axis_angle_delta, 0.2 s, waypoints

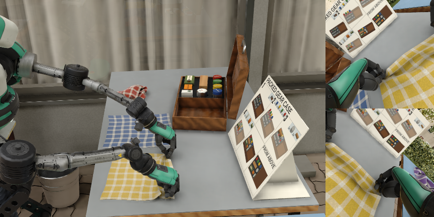R 671 -280 830, 4 1 -100, 100 9 4, 0, tips 16 66 111, 24 44 120, 5 41 116, -10 41 57, -22 41 52. L 679 -47 834, 0 0 -100, -99 11 0, 0, tips 16 -52 119, 27 -54 124, 5 -44 118, -10 -42 57, -22 -41 51. Base. Camera 621 -1340 1702, 4 89 -46, 100 -6 -3

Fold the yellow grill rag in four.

right position: 0.0 0.0 -0.4; rotation: -0.38 0.93 -0.04 0.3; thumb: 0.3 0.6 -0.4; index: -0.3 -0.5 -0.2; middle: 0.0 -0.2 -0.1; ring: 0.0 0.1 -0.1; little: 0.0 0.0 -0.1
left position: 0.1 0.1 -0.5; rotation: 0.71 0.69 0.16 0.3; thumb: 0.4 -2.4 -1.5; index: -0.7 1.6 -0.7; middle: 0.0 0.5 -0.3; ring: -0.1 -0.1 -0.1; little: 0.0 0.0 0.0
base: 0.0 0.0 0.0
